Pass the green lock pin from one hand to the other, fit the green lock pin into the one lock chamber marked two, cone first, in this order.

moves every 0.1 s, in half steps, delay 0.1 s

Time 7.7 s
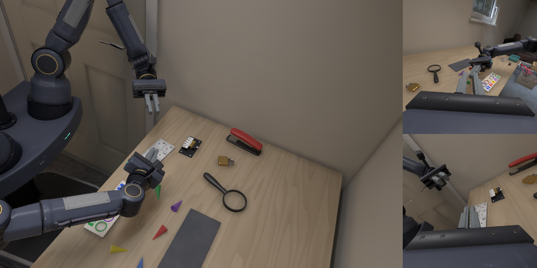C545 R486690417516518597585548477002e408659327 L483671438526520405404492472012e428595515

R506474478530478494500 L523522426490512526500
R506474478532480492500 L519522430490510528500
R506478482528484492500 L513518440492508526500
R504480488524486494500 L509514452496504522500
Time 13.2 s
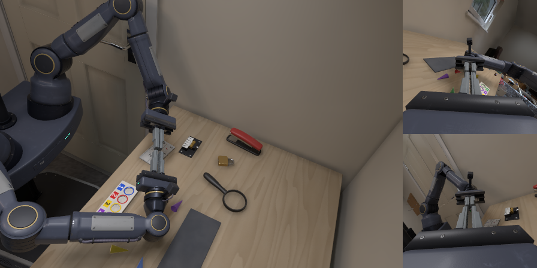C545 R489682407493482598590541514009e417676337 L489682411509515402410459485002e450610503

R524508464482518498500e488484484 L527516550528494498500
R536506466478522498500e488478486 L537520558532490498500
R542506471476524500500 L541522559534490496500
R546506477476524500500 L543526559534490496500
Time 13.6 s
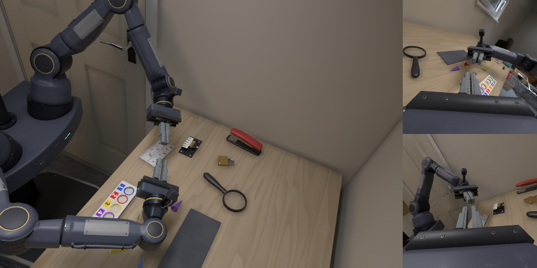C545 R494684400504494600591541499009e415672333 L494685421514532406411463475002e445605504

R550506479476524498500 L543524555534490498500
R554506483476524498500 L543526553532490498500
R556506485476524500500 L543528551532490496500
R558504487476524500500 L543532551534490496500
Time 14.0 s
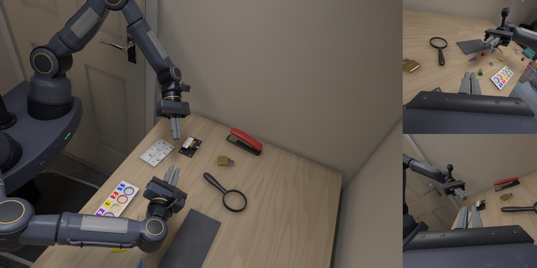C545 R504686396521511597589539477009e415665333 L503691432520552417412472461002e442602502

R558504487476524498500 L541532547534490496500
R560504487474524498500 L543536547534488496500
R560506487476524498500 L541542545532488496500
R556504487476524498500 L535546540530490496500
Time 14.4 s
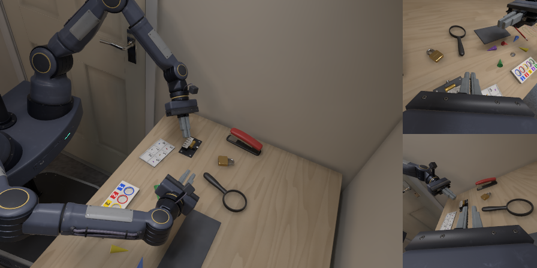C545 R517687393536527589584532456009e418658336 L513698442527569433415485450002e443601496

R550504487480520500500 L530546534528490496500
R540502489484516500500 L520540524522492498500
R528502490488512500500 L512532516516494498500
R516500492492508498500 L506522510
